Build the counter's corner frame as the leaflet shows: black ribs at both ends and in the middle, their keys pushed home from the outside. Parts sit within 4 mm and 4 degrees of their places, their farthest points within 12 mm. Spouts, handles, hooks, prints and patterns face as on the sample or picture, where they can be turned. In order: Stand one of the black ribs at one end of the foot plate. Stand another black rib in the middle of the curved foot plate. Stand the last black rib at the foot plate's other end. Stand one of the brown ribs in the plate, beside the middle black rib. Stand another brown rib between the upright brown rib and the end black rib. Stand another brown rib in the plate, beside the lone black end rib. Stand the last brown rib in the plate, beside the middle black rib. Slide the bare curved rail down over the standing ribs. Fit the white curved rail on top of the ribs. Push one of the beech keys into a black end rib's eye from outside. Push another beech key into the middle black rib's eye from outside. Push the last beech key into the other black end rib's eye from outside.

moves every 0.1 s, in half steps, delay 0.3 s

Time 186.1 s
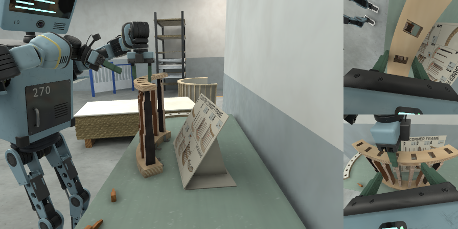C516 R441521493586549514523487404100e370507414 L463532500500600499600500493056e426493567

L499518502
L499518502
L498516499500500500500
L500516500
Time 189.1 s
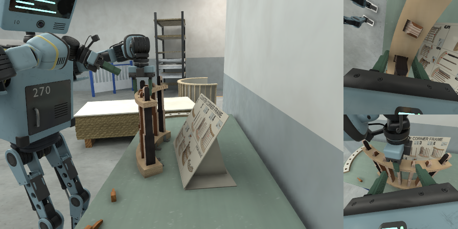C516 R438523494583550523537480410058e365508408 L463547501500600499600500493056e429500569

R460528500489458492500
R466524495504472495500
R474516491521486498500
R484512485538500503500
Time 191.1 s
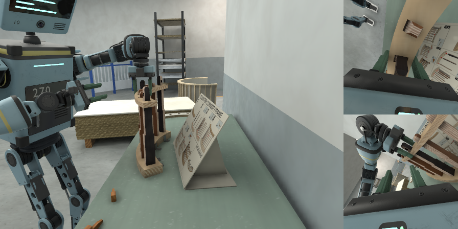C516 R428539482576493565541583462046e329565402 L463547500500600499600500493056e429500569

R576522522537522530500e550564623
R570518523532518524500e546538605
R562512524522514517500e544520585
R553504522511508508500
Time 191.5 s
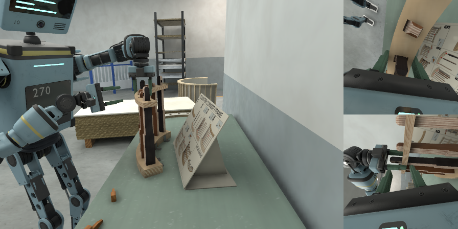C516 R443543486585496552515597482046e338581422 L463547501500600499600500493056e429500569

R544502521505504504500
R538498519
R534498518
R525498514
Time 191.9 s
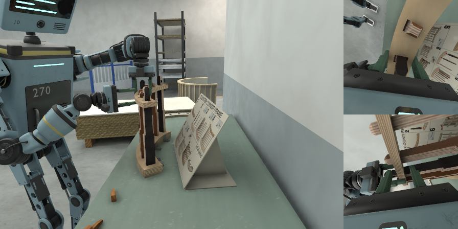C516 R458546491590500543500600500046e349586442 L463547501500600499600500493056e429500569

R515500506498500499460
R506500502500500500460
R500500500500500500460
R500498500500500500470
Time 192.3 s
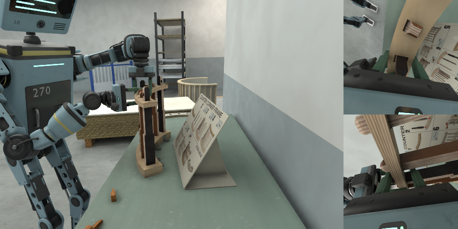C516 R465546494591500542500600500046e353584446 L463547501500600499600500493056e429500569

hold
hold
R498502499
hold
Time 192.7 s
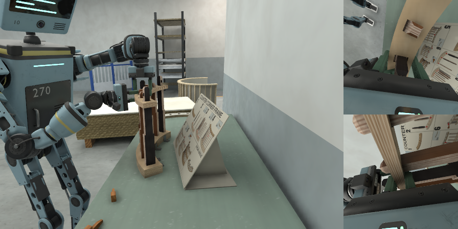C516 R465546495591500542500600500018e354584446 L463547501499600499600500493056e429500569

hold
L502498501500500500522
hold
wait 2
R500498500 L497500500
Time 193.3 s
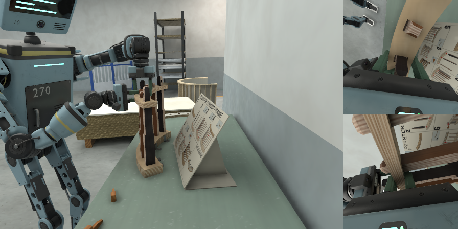C516 R465547495591501542499600500018e353584446 L463547501499600499600500493071e429500569

R500504500 L497490500
R500514500 L500478500
R500528500 L500458500
R500540500e483508492 L500442500
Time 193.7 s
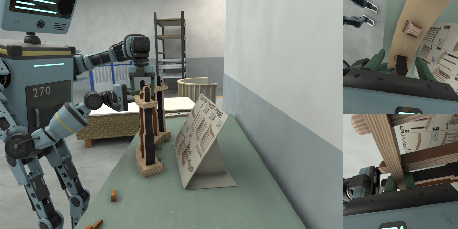C516 R465547495591500542500600500018e353584446 L463546501500600499600500493078e429500570

R497546500 L500432500
R497550500 L500436500
R500554500 L500454500
R500550500e481514508 L502470501
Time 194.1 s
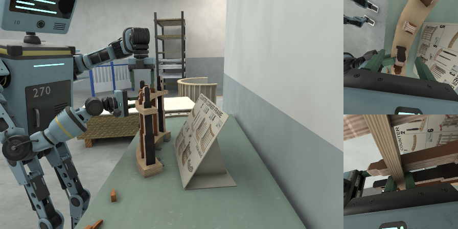C516 R465555495591500542500600500018e350586445 L463534501500600499600500493078e427494568

R500548500e484512508 L502486501
R500544500e487506500 L500496500
R500536500e491504496
R500528500e494502495
